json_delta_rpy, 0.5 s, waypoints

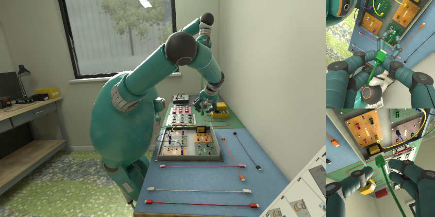R 396 -17 208, -16 59 -79, -94 15 30, 24, tips 0 -20 145, 12 20 146, -12 21 146. L 389 34 441, -17 -31 -93, 87 39 -29, 0, tips 0 10 145, 12 -13 148, -12 -1 144. Base. Camera 305 -937 501, -13 95 -28, 99 11 -8

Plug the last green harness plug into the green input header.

{"right": {"position": {"x": -0.5, "y": 2.1, "z": -7.8}, "rotation": {"roll": 0.1, "pitch": 0.1, "yaw": 0.0}, "grip": 0.17, "thumb": {"thumb_x": 0.0, "thumb_y": 2.1, "thumb_z": 0.8}, "index": {"index_x": 0.0, "index_y": -3.1, "index_z": 0.5}, "middle": {"middle_x": 0.0, "middle_y": -3.5, "middle_z": 0.5}}, "left": {"position": {"x": -0.1, "y": -0.1, "z": 0.1}, "thumb": {"thumb_x": 0.0, "thumb_y": -9.4, "thumb_z": -3.9}, "index": {"index_x": 0.0, "index_y": 13.4, "index_z": -5.1}, "middle": {"middle_x": 0.0, "middle_y": 0.3, "middle_z": -1.1}}, "base": {"forward": 0.2, "left": 0.0, "turn_left": 0.0}}
